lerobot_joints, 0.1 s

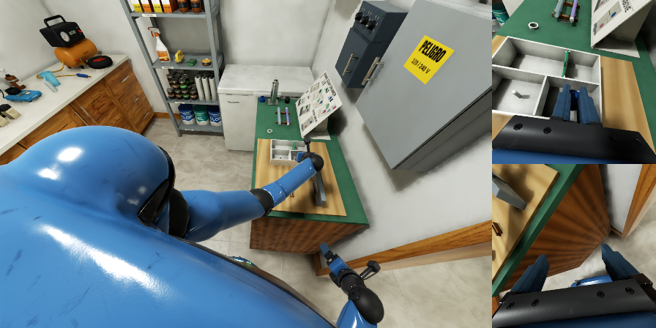R joints 4 -31 132 16 -67 -173, 373 -181 37, 58 21 -78, -12 -93 -34, 94. L joints -17 36 55 -41 -59 -121, 765 132 78, 68 38 -63, 49 -87 1, 16. Torso joints 673. Base. Camera 88 42 772, 50 35 -79, 57 -82 0
{"right_j1.pos": 4.4, "right_j2.pos": -30.7, "right_j3.pos": 131.9, "right_j4.pos": 16.1, "right_j5.pos": -66.5, "right_j6.pos": -172.6, "right_grip.pos": 100, "left_j1.pos": -17.5, "left_j2.pos": 36.0, "left_j3.pos": 55.4, "left_j4.pos": -41.5, "left_j5.pos": -58.9, "left_j6.pos": -121.4, "left_grip.pos": 17, "t1.pos": 672.7, "forward.pos": 0.0, "left.pos": 0.0, "turn_left.pos": 0.0}

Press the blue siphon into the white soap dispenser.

{"right_j1.pos": 4.2, "right_j2.pos": -30.1, "right_j3.pos": 131.7, "right_j4.pos": 16.0, "right_j5.pos": -66.9, "right_j6.pos": -172.3, "right_grip.pos": 100, "left_j1.pos": -17.2, "left_j2.pos": 36.6, "left_j3.pos": 52.0, "left_j4.pos": -41.4, "left_j5.pos": -57.0, "left_j6.pos": -120.0, "left_grip.pos": 0, "t1.pos": 672.0, "forward.pos": 0.0, "left.pos": 0.1, "turn_left.pos": 0.0}
